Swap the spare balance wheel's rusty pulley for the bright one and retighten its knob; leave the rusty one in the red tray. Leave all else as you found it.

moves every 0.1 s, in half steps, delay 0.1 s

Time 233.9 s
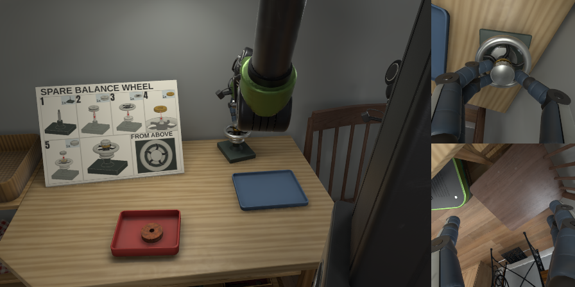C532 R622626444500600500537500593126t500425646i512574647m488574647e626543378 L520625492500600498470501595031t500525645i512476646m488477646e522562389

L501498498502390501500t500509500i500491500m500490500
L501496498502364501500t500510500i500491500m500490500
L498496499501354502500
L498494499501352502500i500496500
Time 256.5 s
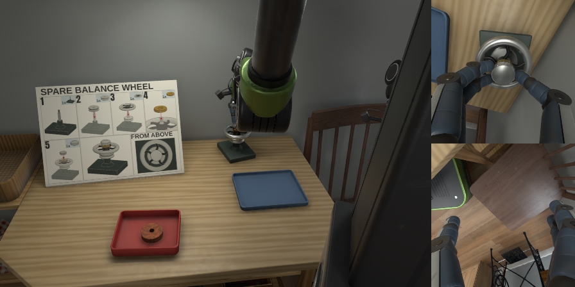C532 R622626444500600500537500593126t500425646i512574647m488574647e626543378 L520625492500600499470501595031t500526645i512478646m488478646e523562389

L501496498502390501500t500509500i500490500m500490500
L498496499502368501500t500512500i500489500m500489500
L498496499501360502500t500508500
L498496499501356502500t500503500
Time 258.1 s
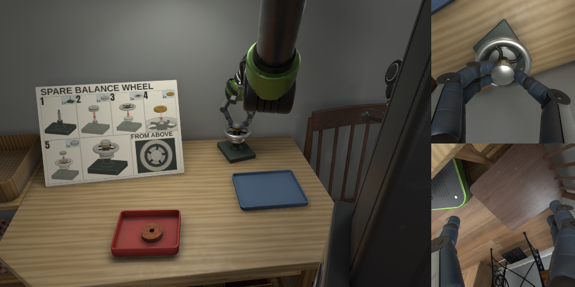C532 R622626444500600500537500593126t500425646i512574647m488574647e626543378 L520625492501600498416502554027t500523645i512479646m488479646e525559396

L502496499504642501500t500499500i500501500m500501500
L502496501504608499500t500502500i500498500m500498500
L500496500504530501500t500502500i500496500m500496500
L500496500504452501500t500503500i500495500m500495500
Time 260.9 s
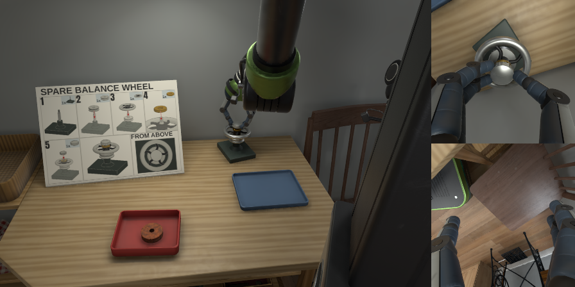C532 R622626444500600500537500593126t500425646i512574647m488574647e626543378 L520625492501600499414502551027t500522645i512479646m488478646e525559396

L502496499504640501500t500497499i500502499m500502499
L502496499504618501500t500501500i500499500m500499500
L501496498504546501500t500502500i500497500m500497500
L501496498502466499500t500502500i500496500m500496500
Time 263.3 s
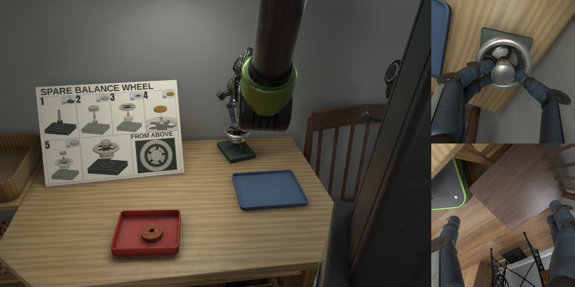C532 R622626444500600500537500593126t500425646i512574647m488574647e626543378 L520625492500600498467502594030t500525645i512478647m488478646e523562389

L501496498502414501500t500503500i500495500m500495500
L501496498502380501500t500511500i500488500m500489500
L498496499502366501500t500511500
L498496499503360503500t500507500m500492500
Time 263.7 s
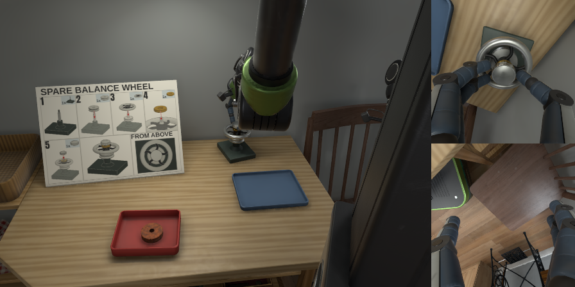C532 R622626444500600500537500593126t500425646i512574647m488574647e626543378 L520625491501600499433502574044t500532645i512470647m488471646e525560394

L498496499501358502500
L499494498501358504500t500498500i500503500m500502500
L499494496499358502500t500489500i500512500m500512500
L499494496499364502500t500488500
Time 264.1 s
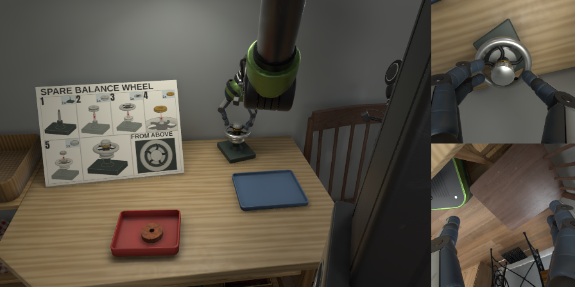C532 R622626444500600500537500593126t500425646i512574647m488574647e626543378 L520625492501600501400501506052t500536645i512466647m488467646e527552407

L499494496498428501500t500488500i500512500m500512500
L499496498498512501500t500488500i500511500m500511500
L501496496498586501500t500498499i500502499m500501499
L501498496500622500500t500494497i500507497m500505498
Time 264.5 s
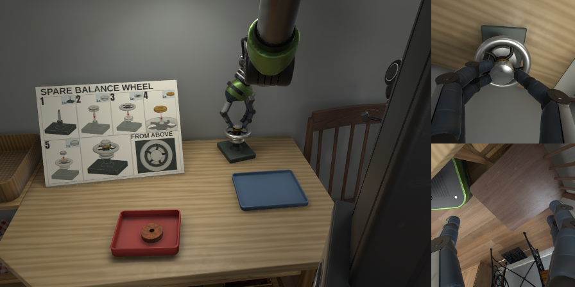C532 R622626444500600500537500593126t500425646i512574647m488574647e626543377 L520625492501600500403501474029t500524646i512477648m488478647e528549411

L501498496500636500500t500487494i500511495m500510496
L501498498501642502500t500484494i500513496m500512496
L501496498501644502500t500483494i500513496m500513496
L501496498504644501500t500486496i500511497m500511497
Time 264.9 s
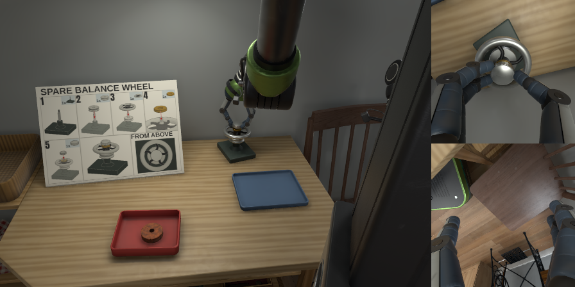C532 R622626444500600500537500593126t500425646i512574647m488574647e626543378 L520625492501600499410502544027t500523644i512479646m488479646e526558397

L502496499504642501500t500494498i500504499m500504499
L502496499504636501500t500501500i500499500m500499500
L500496500504578501500t500502500i500497500m500497500
L500496500504498501500t500502500i500496500m500496500
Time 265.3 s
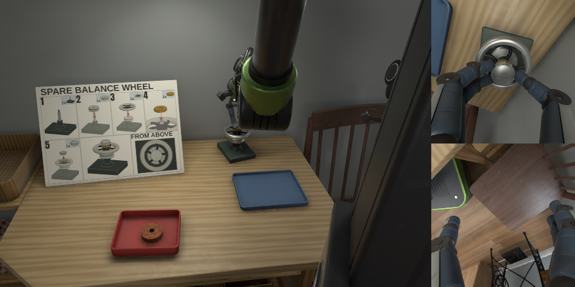C532 R622626444500600500537500593126t500425646i512574647m488574647e626543378 L520625492500600498465502594030t500525645i512478646m488479646e523562389

L500496500504426501500t500503500i500495500m500495500
L501496498502384501500t500510500i500489500m500489500
L499496498502366501500t500510500
L499496498502360501500t500507500
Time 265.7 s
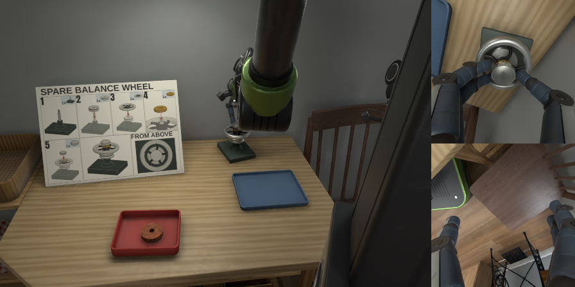C532 R622626444500600500537500593126t500425646i512574647m488574647e626543378 L520625491501600499436501576043t500531645i512471646m488471646e525560393

L498496499501360502500i500496500
L499494498501360502500t500500501i500500501m500500501
L499494498499358504500t500491501i500509501m500509501
L499494496499358502500t500489500i500512500m500512500
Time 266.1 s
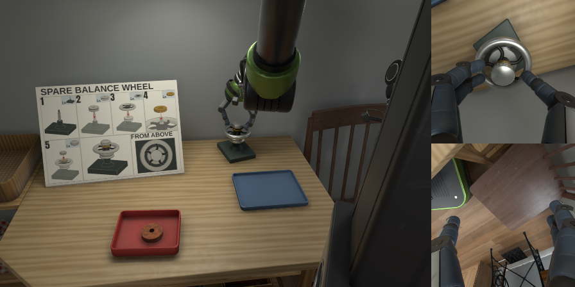C532 R622626444500600500537500593126t500425646i512574647m488574647e626543378 L520626491501600500401501510052t500536645i512466647m488466646e527553406

L499494496497386503500t500488500i500512500m500512500
L500494494498428501500t500488500i500513500m500512500
L500494494498466501500t500498500i500502500m500502500
Lt500494498i500505498m500506498
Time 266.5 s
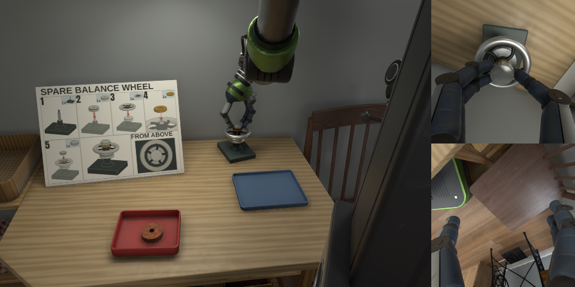C532 R622626444500600500537500593126t500425646i512574647m488574647e626543377 L520625491500600500411500454029t500523646i512478648m488477648e527544416

Lt500488494i500511495m500511495
Lt500484493i500514494m500515494
Lt500486494
L501496498500526500500t500484495i500515495m500517495
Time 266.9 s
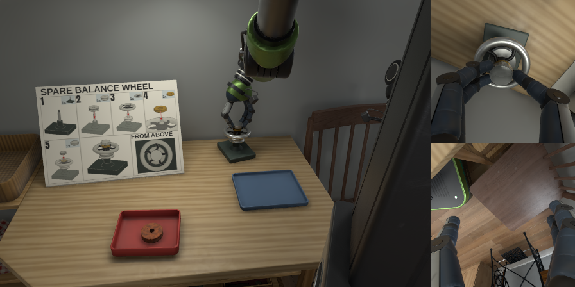C532 R622626444500600500537500593126t500425646i512574647m488574647e626543377 L520625491500600500413500451027t500522644i512478646m488477646e527544417

L501494498502564501500
L501494498502600501500
L501496498502620501500
L500496500500628500500
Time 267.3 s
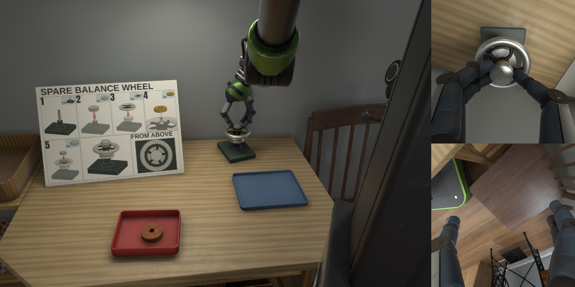C532 R622626444500600500537500593126t500425646i512574647m488574647e626543377 L520625491501600500401501483027t500522645i512479646m488478647e528551408

L500496500500630500500
L500496500502630501500
L502496499502630501500
L502496499504630501500
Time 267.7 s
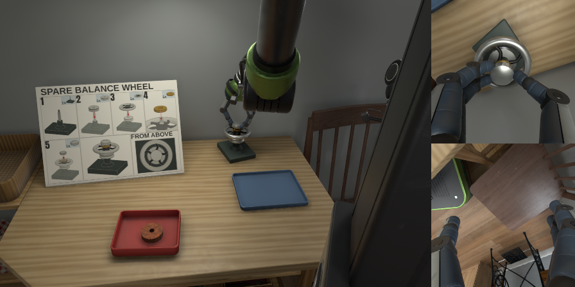C532 R622626444500600500537500593126t500425646i512574647m488574647e626543378 L520625492501600499414501551027t500522645i512479646m488478647e525559396

L502496499504630501500
L502496499504606501500
L502496499504568501500
L501496498502534501500t500482494m500513496
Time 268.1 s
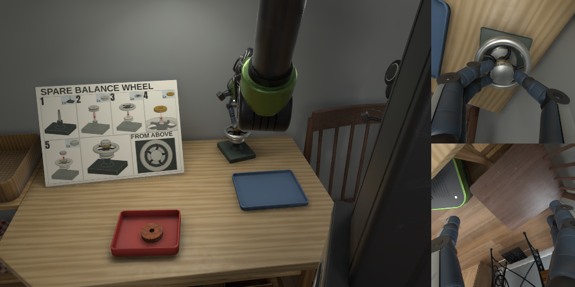C532 R622626444500600500537500593126t500425646i512574647m488574647e626543378 L520625492500600499462501593026t500523645i512478646m488480646e523562389

hold
L497496497
hold
hold
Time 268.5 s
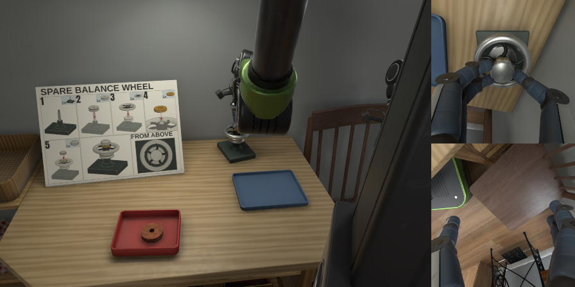C532 R622626444500600500537500593126t500425646i512574647m488574647e626543377 L520625492500600500471500596026t500522645i512477646m488481646e523562389

Lt500484494m500511496
Lt500492497i500508498m500505498
L497494495t500501500i500500501m500499500
L497488495t500502500i500498500m500498500
L497484495t500503500i500497500m500497500
L497474497t500503500i500496500m500497500
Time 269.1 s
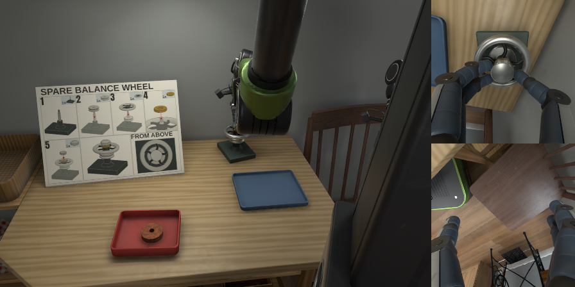C532 R622626444500600500537500593126t500425646i512574647m488574647e626543378 L520624492500600500471500596031t500525645i512476647m488477647e522562388

L501466496t500508500i500492500m500490500
L502452492t500513501i500488500m500484500
L506440487m500487500
L509428473t500507500
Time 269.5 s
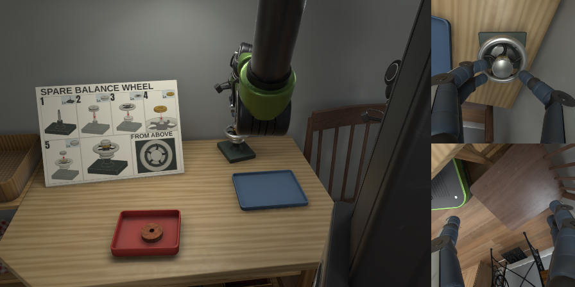C532 R622626444500600500537500593126t500425646i512574647m488574647e626543378 L520618491500600500471500596054t500536646i512465647m488465647e522563387

L511422459
L514428448
L515442442t500501500
L513460450
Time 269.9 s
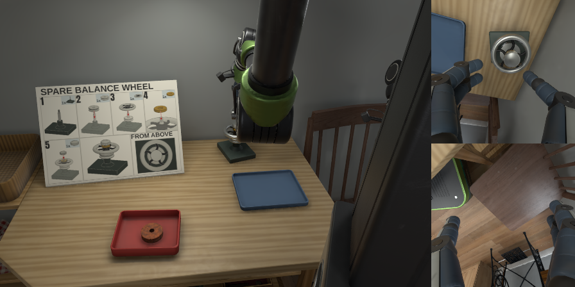C532 R622626444500600500537500593126t500425646i512574647m488574647e626543378 L522607485500600501471499596059t500539645i512463647m488462647e523565382

L510476461
L506488477
L504494486
hold
